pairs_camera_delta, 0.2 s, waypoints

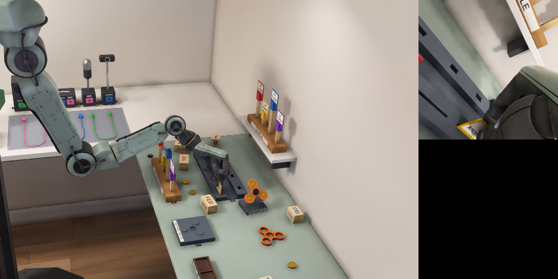R 33 153 1959, 15 98 14, 98 -17 11, 0, tips 20 49 148, 23 65 150, 8 52 85, -14 48 75. Base. Camera 1945, 6 -86 -50

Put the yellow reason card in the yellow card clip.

position x=+1 y=-12 z=-7 thumb thumb_x=+1 thumb_y=+13 thumb_z=-4 index index_x=+1 index_y=-14 index_z=-5 middle middle_x=+0 middle_y=+0 middle_z=-4 ring ring_x=+0 ring_y=+0 ring_z=-3 | base forward=+0 left=+0 turn_left=+0.0
